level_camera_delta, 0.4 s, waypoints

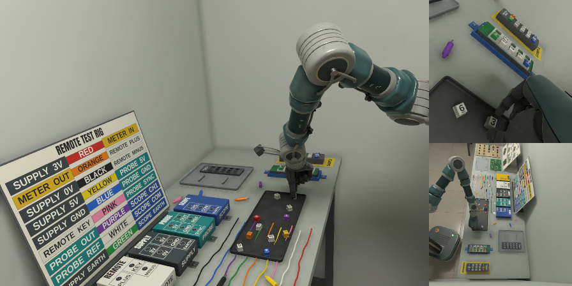R 210 528 1014, 0 100 0, 37 0 93, 11, tips 15 29 125, 15 65 126, 6 44 74, -10 40 66, -21 39 59. Base. Camera 561, -3 32 95, 100 10 0

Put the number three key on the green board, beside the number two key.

R500511500500500500501t500499500i499499500m500500500r500500500l500500500 B500500500
